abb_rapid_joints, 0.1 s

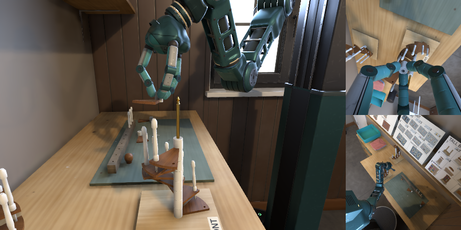R joints -45 40 106 -30 -102 -136, 488 346 262, 18 27 -95, -97 21 -12, 12, tips 0 -15 152, 13 8 152, -12 7 152. Torso joints 721. Base. Camera 473 779 337, -3 -96 -28, -100 3 -1
MoveAbsJ [-45.0,39.8,105.8,-29.7,-101.6,-135.6], vmax, fine, tool0;
g_MoveTo 12.2;
Set_thumb [0.0,-14.8,151.8];
Set_index [13.1,7.6,152.0];
Set_middle [-11.5,6.6,152.1];
Set_torso [721.5];
Set_base [0.0,0.0,0.0];

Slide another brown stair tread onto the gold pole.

MoveAbsJ [-47.0,46.0,101.7,-23.5,-101.2,-145.0], vmax, fine, tool0;
g_MoveTo 0.2;
Set_thumb [0.0,-5.7,147.6];
Set_index [1.0,0.1,145.1];
Set_middle [1.4,-0.7,144.7];
